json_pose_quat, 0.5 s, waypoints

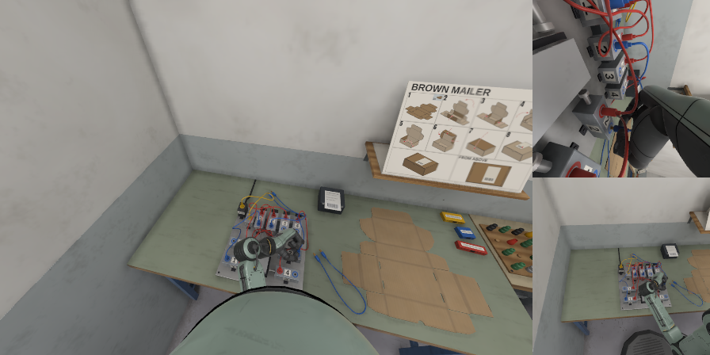R 441 -89 71, -18 -73 -65, 96 -26 3, 0, tips 20 43 129, 24 67 133, 8 54 76, -14 52 67. Base. Head 7 46. Camera 110 9 835, 69 8 -72, 11 -99 0
{"arm": {"position": [0.441, -0.089, 0.071], "rotation": [0.263, 0.726, 0.547, -0.323], "gripper": 0.000, "thumb": [0.020, 0.043, 0.129], "index": [0.024, 0.067, 0.133], "middle": [0.008, 0.054, 0.076], "ring": [-0.014, 0.052, 0.067]}, "base": [0.000, 0.000, 0.000], "head": [0.115, 0.801]}

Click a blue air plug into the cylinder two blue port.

{"arm": {"position": [0.440, -0.088, 0.065], "rotation": [0.262, 0.726, 0.548, -0.323], "thumb": [0.026, 0.068, 0.114], "index": [0.031, 0.040, 0.112]}}
